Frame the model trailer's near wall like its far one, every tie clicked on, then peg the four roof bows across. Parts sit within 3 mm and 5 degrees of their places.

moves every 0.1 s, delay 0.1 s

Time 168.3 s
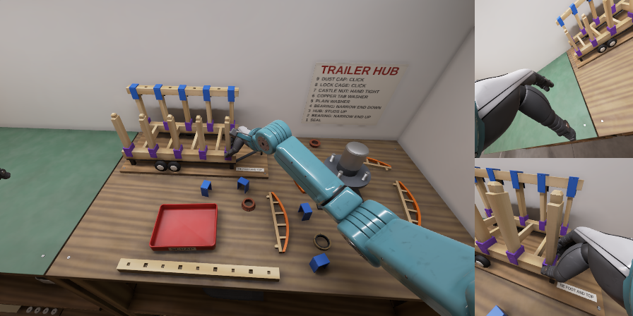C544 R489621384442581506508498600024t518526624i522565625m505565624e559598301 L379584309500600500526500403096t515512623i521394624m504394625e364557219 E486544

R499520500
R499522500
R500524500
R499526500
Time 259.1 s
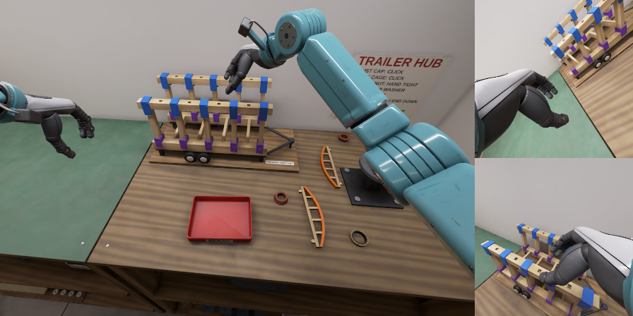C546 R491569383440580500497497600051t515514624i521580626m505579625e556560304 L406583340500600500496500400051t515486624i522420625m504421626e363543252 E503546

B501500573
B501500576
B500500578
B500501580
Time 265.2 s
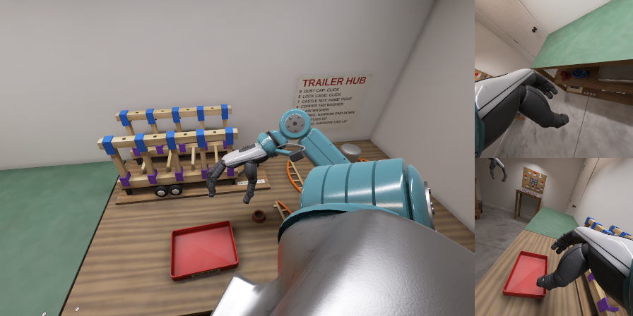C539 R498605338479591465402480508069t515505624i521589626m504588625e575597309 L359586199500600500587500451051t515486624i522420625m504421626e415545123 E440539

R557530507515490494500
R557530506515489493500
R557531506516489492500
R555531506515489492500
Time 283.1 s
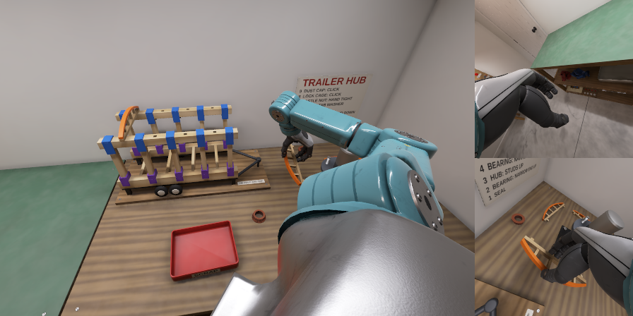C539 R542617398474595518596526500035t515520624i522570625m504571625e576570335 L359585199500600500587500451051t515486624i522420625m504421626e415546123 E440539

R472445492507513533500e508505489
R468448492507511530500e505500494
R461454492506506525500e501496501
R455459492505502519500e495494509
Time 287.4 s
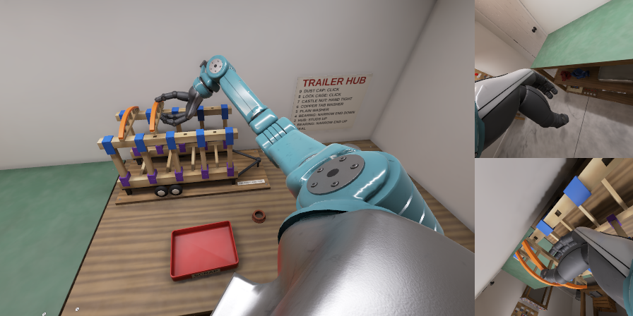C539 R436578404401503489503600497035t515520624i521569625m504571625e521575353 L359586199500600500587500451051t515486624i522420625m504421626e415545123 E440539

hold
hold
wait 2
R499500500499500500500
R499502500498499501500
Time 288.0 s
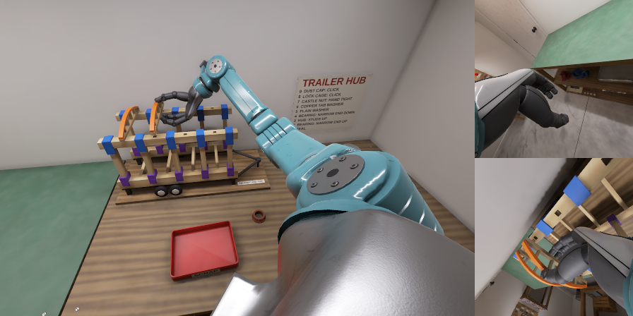C539 R436578404401503489503600496035t515520624i521569625m504571625e521575353 L359586199500600500587500451051t515486624i522420625m504421626e415545123 E440539

R499504500
R500504501499500501500
R500504500
R500505500
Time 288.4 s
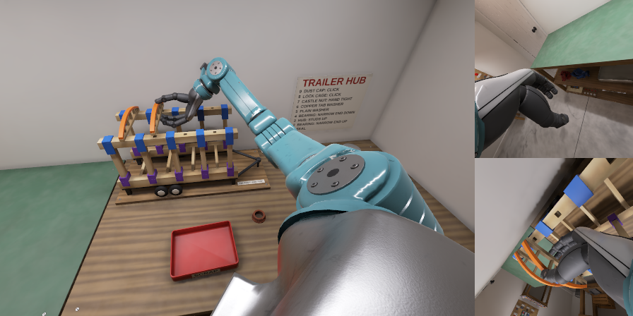C539 R436580405401501488502600494035t515520624i521569625m504571625e521575352 L359586199500600500587500451051t515486624i522420625m504421626e415545123 E440539

R500505500
R500505500
R500505500
R500505500
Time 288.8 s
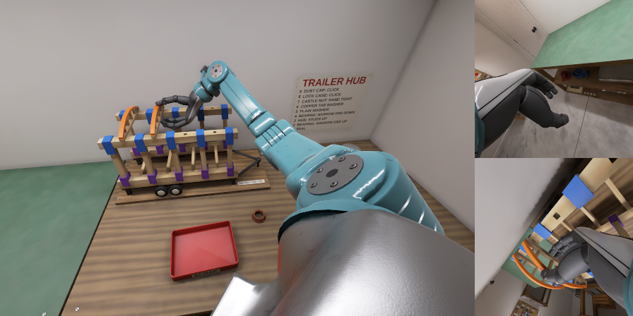C539 R436582405401501488502600494035t515520624i521569625m504571625e521576352 L359586199500600500587500451051t515486624i522420625m504421626e415545123 E440539

R500504500
hold
Rt501517497i499490498
Rt501519496i499489497
Rt501522495i499488497m501493498
Rt501511498i500494498m500497499
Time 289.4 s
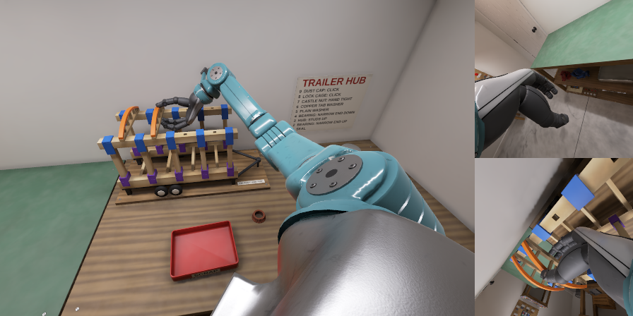C539 R436583405401501488502600494035t514519624i521568625m504570625e521576352 L359586199500600500587500451051t515486624i522420625m504421626e415545123 E440539

R500500500t501500500i501500500m500501500
R500499500t500499500i500501500
Rt500499500i500502500m500502500
Rt500499500i500502500m500502500
Rt500498500i500503500m500503500
R505500501t500493500i500510500m500508500
R514500502t500491500i500513500m500511500
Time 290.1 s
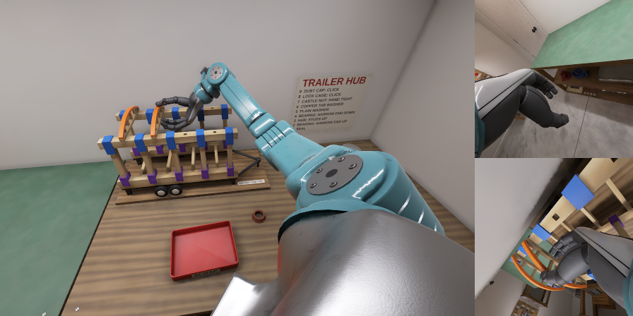C539 R436583405401501488502600494042t515516625i521573625m504574625e521576352 L359586199500600500587500451051t515486624i522420625m504421626e415545123 E440539

R520500502t500493500m500509500
R522500502t501497500
R517499502m500502500
R508499501
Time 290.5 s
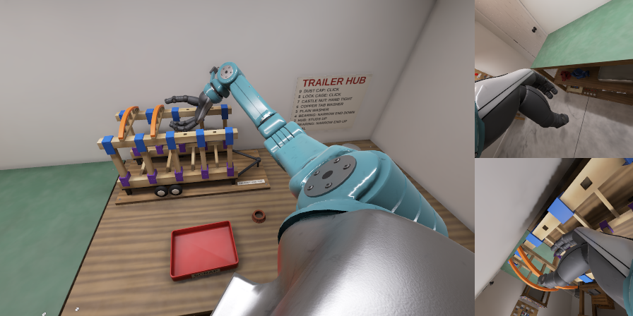C539 R445582406401501488502600494061t515509625i521584625m504584625e527577352 L359586199500600500587500451051t515486624i522420625m504421626e415545123 E440539

R502500500
hold
hold
R509498500501502499500t500496500i500504500m500504500
R520495499501504497500
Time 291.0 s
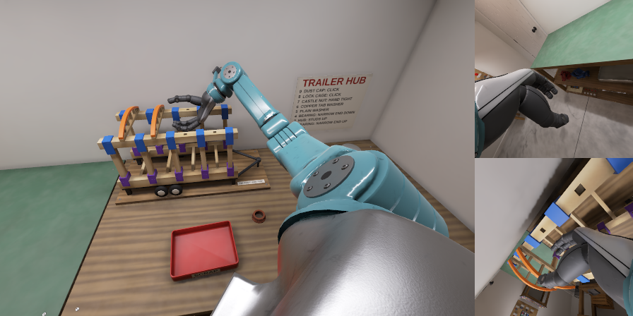C539 R445582406401501488502600494061t515508625i521584625m504584625e528577352 L359586199500600500587500451051t515486624i522420625m504421626e415545123 E440539

R537491499502507495500
R551488499503510494500
R559485498503512493500
R561484497503513492500
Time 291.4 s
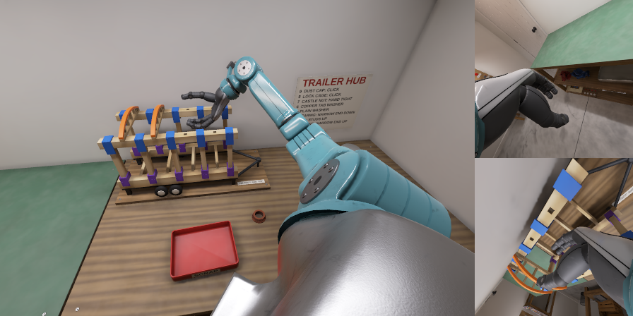C539 R460579406400508499508600497068t515505625i521588625m504588625e542577350 L359586199500600500587500451051t515486624i522420625m504421626e415545123 E440539

R562485497503513491500
R563487499504512491500
R563493502503511492500
R563499505503509493500
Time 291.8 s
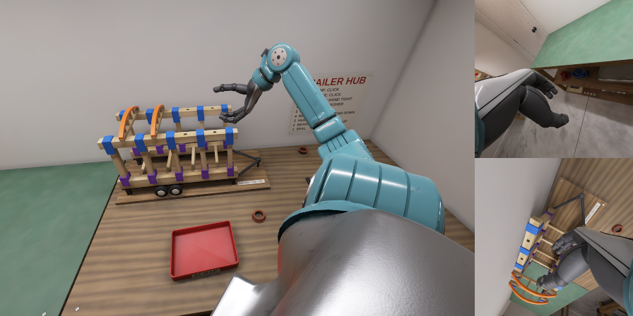C539 R486573406404519518520598500068t515505625i521588625m504588625e557578344 L359586199500600500587500451051t515486624i522420625m504421626e415545123 E440539

R563505508503507493500
R563510509503506493500e520502486
R563512510503505494500e522498486
R564513510502505494500e523494486
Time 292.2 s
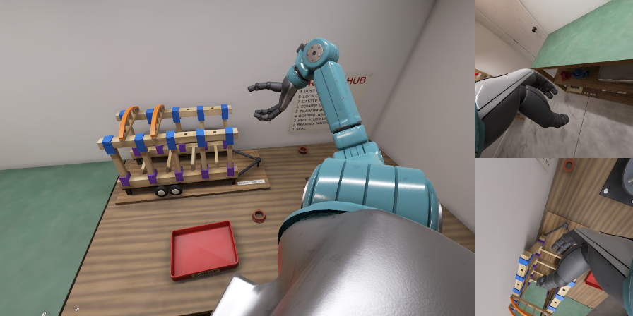C539 R513575409409527530529596502068t515505625i521588625m504588625e565580338 L359586199500600500587500451051t515486624i522420625m504421626e415545123 E440539

R563513510502505493500e520493487
R561515508502504492500
R559520502500503490500
R558526497498502488500
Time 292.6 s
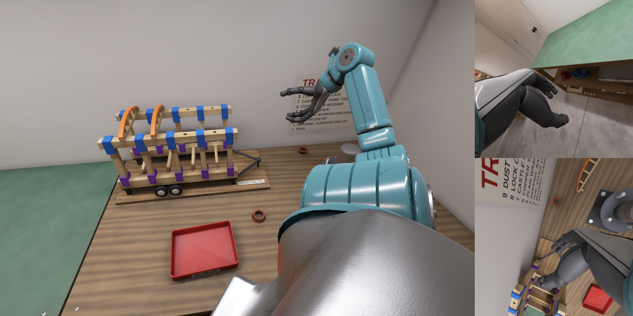C539 R543581414415536537540591503068t515505625i521588625m504588625e574578332 L359586199500600500587500451051t515486624i522420625m504421626e415545123 E440539

R557529494497501488500
R556530492496500487500
R555531491495499487500
R555531491495499487500e513490491
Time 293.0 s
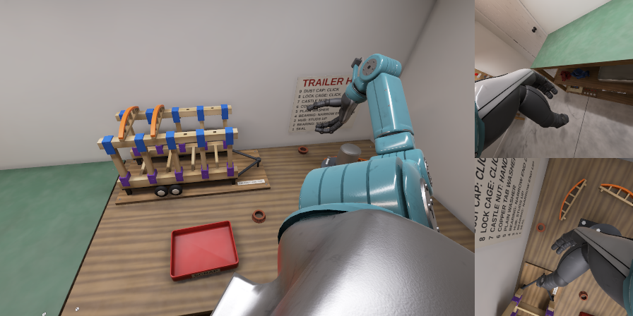C539 R564592412422551536554584500068t515505625i521588625m504588625e578577329 L359586199500600500587500451051t515486624i522420625m504421626e415545123 E440539

R554530491496500486500
R554529489496500485500
R551527482494499482500
R549524475492498479500
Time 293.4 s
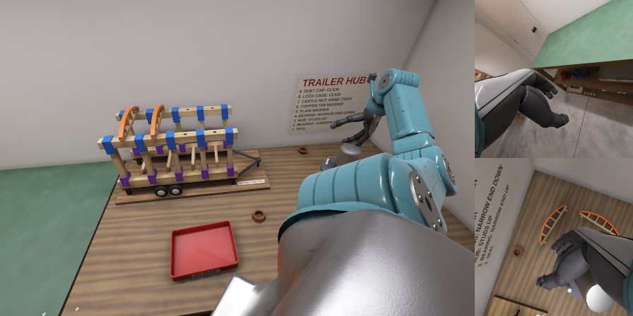C539 R588605408433567531570572496068t515505625i521588625m504588625e583573325 L359586199500600500587500451051t515486624i522420625m504421626e415545123 E440539

R546522469490498477500
R545521466489498475500
R544520464489497475500
R543520464490497475500e509508476
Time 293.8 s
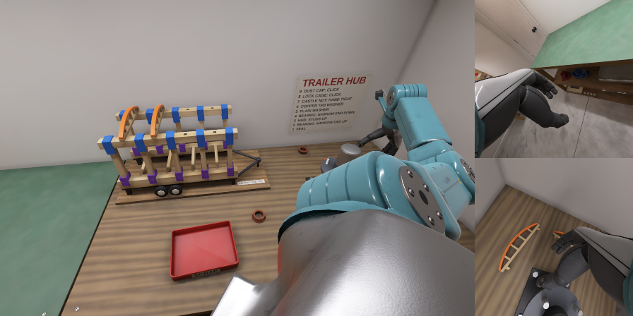C539 R610616395458589519589544490068t515505625i521588625m504588625e588573318 L359586199500600500587500451051t515486624i522420625m504421626e415545123 E440539

R542522465490498476500e504513478
R538523468490498478500e501514481
R528525476492498483500
R518526485495499489500
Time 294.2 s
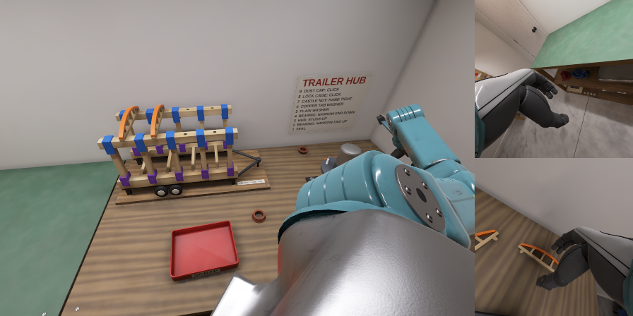C539 R631626378495600502599506491069t515505625i521588625m504588625e590578307 L359585199500600500587500451051t515486624i522420625m504421626e415545123 E440539

R509521493498499494500
R503514498
R500507500
hold
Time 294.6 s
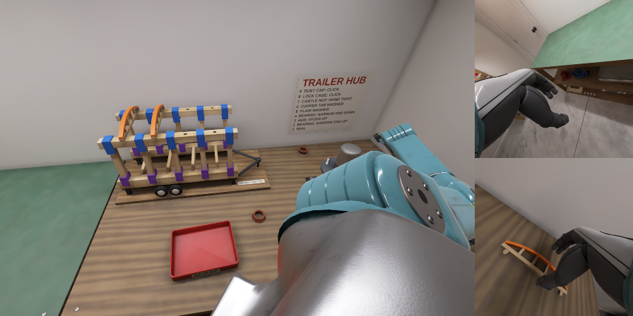C539 R634634375502600499600498492069t515505625i521588625m504588625e589580307 L359585199500600500587500451051t515486624i522420625m504421626e415545123 E440539

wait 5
R500500501
hold
hold
hold
